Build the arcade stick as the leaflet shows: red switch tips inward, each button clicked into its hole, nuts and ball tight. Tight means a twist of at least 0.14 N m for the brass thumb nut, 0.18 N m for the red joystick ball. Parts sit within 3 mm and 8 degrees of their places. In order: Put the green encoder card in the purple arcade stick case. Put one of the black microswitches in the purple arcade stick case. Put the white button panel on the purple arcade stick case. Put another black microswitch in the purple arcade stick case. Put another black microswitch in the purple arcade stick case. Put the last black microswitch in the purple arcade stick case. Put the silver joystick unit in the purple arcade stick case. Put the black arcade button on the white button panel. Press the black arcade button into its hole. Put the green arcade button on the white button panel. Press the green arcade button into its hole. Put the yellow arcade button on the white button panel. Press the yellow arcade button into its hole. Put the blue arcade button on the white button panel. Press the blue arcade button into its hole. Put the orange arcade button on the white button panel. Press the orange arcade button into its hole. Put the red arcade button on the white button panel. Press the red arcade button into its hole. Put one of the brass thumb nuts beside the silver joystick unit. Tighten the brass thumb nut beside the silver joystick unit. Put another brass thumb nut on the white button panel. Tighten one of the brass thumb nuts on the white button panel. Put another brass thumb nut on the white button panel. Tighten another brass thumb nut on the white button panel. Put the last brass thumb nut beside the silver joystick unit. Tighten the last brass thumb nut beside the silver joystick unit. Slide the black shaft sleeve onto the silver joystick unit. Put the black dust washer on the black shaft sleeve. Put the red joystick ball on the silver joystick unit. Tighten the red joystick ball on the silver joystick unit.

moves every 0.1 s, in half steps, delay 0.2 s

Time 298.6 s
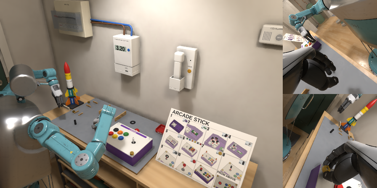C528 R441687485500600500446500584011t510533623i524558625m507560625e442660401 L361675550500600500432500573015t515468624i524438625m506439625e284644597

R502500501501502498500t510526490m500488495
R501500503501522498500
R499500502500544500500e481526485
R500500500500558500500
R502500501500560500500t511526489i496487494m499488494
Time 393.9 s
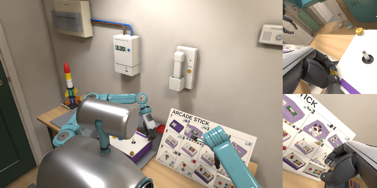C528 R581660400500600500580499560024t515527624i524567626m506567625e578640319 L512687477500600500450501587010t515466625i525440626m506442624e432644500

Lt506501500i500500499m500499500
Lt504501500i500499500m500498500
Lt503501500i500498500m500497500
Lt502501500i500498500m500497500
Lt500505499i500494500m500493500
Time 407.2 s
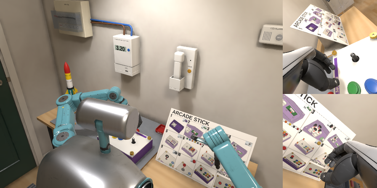C528 R581660400500600501580499560024t515527624i524567626m506567625e578640319 L488679495500600499402500521025t515473625i524434625m506434626e395647499

L495530596502486499500m500499500e508508503
L495530596503486501500e515504504
L497532596503486501500t500501500i500499500m500498500
L496536594500486500500t500501500i500499500
L497538585500486500500t500502500i500499500
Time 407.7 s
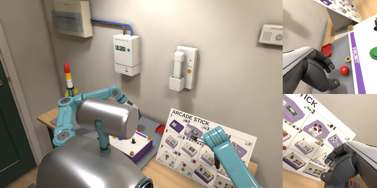C528 R581660400501600501580499560024t515527624i524567626m506567625e578640319 L487687522500600500400500508028t515475625i524431625m506432626e398650500

L499538571502488499500i500499500
L499536547
L500532524
L500520511502498499500
hold
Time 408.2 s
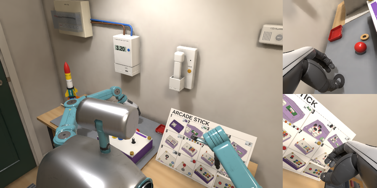C528 R581660400500600501580499560024t515527624i524567626m506567625e578640319 L486697540500600499400500499031t515477625i524430625m506430626e404655501

hold
hold
L500510500
L498520501
L498524501
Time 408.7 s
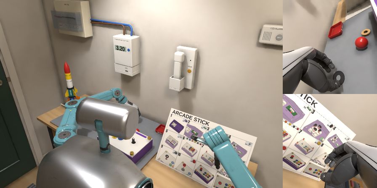C528 R581660400500600501580499560024t515527624i524567626m506567625e578640319 L486700541501600500400501498032t515477625i524430625m506430626e404655501

L500518500
L500510500
L500504500
hold
Lt501495500i500503500m500504500
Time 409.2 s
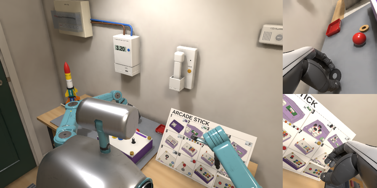C528 R581660400500600501580499560024t515527624i524567626m506567625e578640319 L486704541501600500400501498032t515477625i524430625m506430626e404657501

Lt501493500i500505500m500506500
Li500505500m500506500
Lt500494500i500505500m500501500
Lt500499499i500505500m500500499
Li500505500
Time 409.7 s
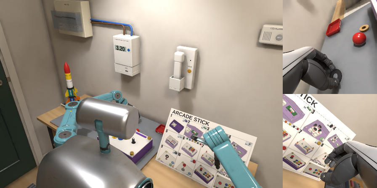C528 R581660400500600501580499560024t515527624i524567626m506567625e578640319 L486704541500600500400501498022t515471625i524436626m507433626e404657501

Lt500496499i500501500m500503499
Lt500492499i500502499m500504499
Lt501490498i499503498m500505498
hold
Lt500492498i499502499m500504499
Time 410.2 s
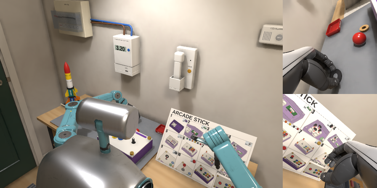C528 R581660400500600501580499560024t515527624i524567626m506567625e578640319 L486704541501600500400501498021t515471625i524437625m507433626e404657501

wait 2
L500496500
L500492500
L500488500
L500484500
L500476500
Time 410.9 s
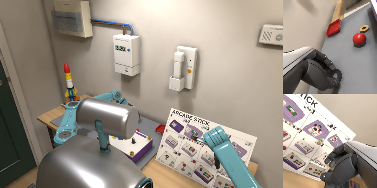C528 R581660400500600501580499560024t515527624i524567626m506567625e578640319 L486702541500600500400500498021t515471625i524437625m507433626e404656501

L502470499e503480501
L509464485
L517460466498502501500
L526462440499506503500
L535466421500508500500
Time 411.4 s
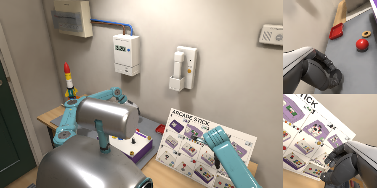C528 R581660400500600501580499560024t515527624i524567626m506567625e578640319 L487695538500600500400500498021t515471625i524437625m507433626e404652501

L537470411500510500500
L536472409500510500500t501491498i500503499m500505498
L534474406500510500500i500504499e509480500
L529474404499510498500e506478499
L524472402497512499500e511480500
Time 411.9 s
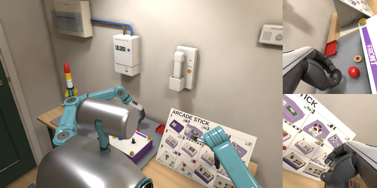C528 R581660400500600500580499560024t515527624i524567626m506567625e578640319 L496687517500600501400500506021t515471625i524437625m507433626e405648501

L516472403498514501500
L507472403500514500500
L496474403500514500500
L480474406498516501500
L464476411497518499500e482484495
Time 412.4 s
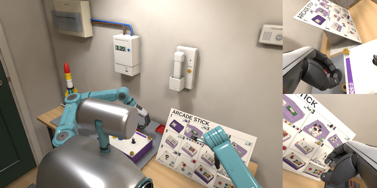C528 R581660400500600500580499560024t515527624i524567626m506567625e578640319 L500679490500600501402500518021t515471625i524437625m507433626e407643501

L451486426497518499500e466490493
L449500444498516501500
L465518470
L484532490
L497524499i499503499
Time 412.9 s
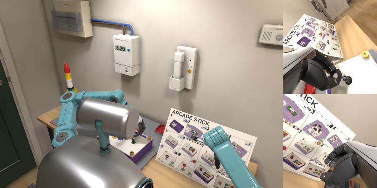C528 R581660400500600501580499560024t515527624i524567626m506567625e578640319 L490676471500600500405500532021t515471625i524437625m507433626e400642500

Lt500492499m499504499
L500500500
Lt500492498
hold
L503500503
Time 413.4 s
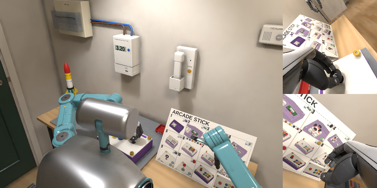C528 R581660400500600501580499560024t515527624i524567626m506567625e578640319 L489680470500600500405500532021t515471625i524437625m506434626e399644500

L506502504
hold
L500504500
L500508500
L500512500
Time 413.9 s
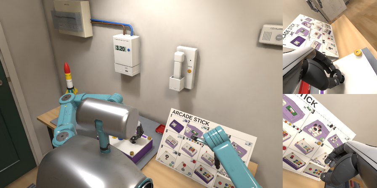C528 R581660400500600501580499560024t515527624i524567626m506567625e578640319 L490680470500600500405500532021t515471625i524437625m506433626e400644500

hold
Lt501492498m500504498
Lt501491498m500505498
hold
hold
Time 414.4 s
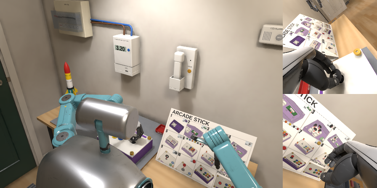C528 R581660400500600501580499560024t515527624i524567626m506567625e578640319 L490681470500600500405500532021t514471625i524437625m506434626e400644500

L500496500
L500488500
L500488500
Lt501493499i500503500m500504499
hold
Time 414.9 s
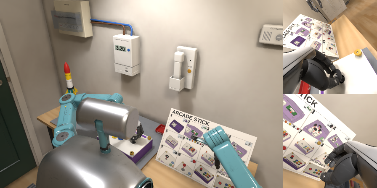C528 R581660400500600501580499560024t515527624i524567626m506567625e578640319 L490679470500600500405500532021t515471625i524437625m506434626e400644500

L500500500t501493498
hold
L497502499
L497504499
L497504499
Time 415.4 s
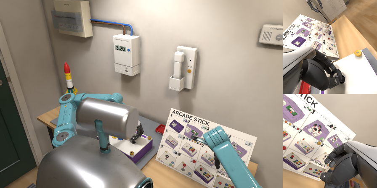C528 R581660400500600501580499560024t515527624i524567626m506567625e578640319 L490679470500600500405500532021t515471625i524437626m506434626e400644500

L499504498
L500506500
L500508500
L500508500
L500506500
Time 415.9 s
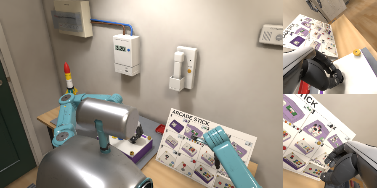C528 R581660400500600501580499560024t515527624i524567626m506567625e578640319 L489681470500600500405500532021t515471625i524437626m506434626e399644500

L500504500
hold
hold
hold
L500512500
L500524500
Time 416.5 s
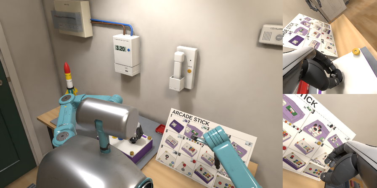C528 R581660400500600501580499560024t515527624i524567626m506567625e578640319 L489682470500600500405500532021t515471625i524437626m506434626e399645500

L500526500
L500520500
L500510500
hold
hold
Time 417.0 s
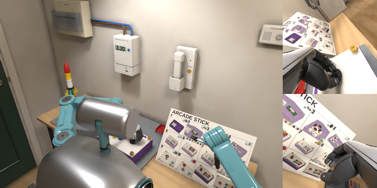C528 R581660400500600501580499560024t515527624i524567626m506567625e578640319 L489687470500600500405500532021t515471625i524437626m506434626e399647500

hold
Lt500495499i499501499m500503499
Lt500500499i500497499m500500499
Lt500503500i500495500m500498499
Lt500504500
hold
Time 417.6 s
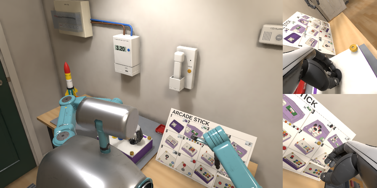C528 R581660400500600501580499560024t515527624i524567626m506567625e578640319 L489687470500600500405500532023t515471624i524434625m506433625e399647500

L500496500
L500476500e499482498
L501454506500498500500t500502500i500498500m500498500
L506458537500488500500
L508478571500474500500
